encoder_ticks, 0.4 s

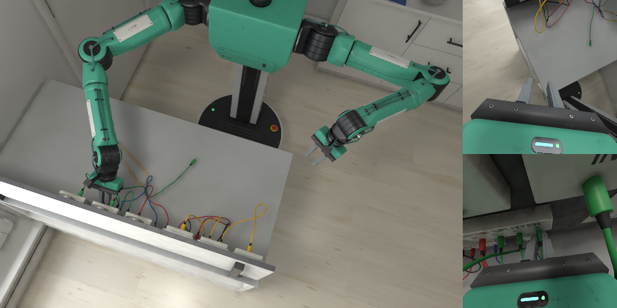R joints 85 42 -98 73 63 -47 45, 830 -325 179, 62 0 -78, 0 -100 0, 11. L joints 116 82 -106 127 99 -72 11, 473 342 323, 27 -29 -92, -57 -82 9, 31. Torso joints 728. Base. Camera 1031 150 1468, -39 -7 -92, -30 95 6
3015,2521,935,2880,2766,1511,2554,11,3373,2983,838,3489,3179,1223,2170,31,728,0,0,2048

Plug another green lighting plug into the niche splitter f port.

3016,2525,937,2887,2763,1508,2556,26,3373,2983,837,3489,3178,1223,2170,31,728,0,0,2049
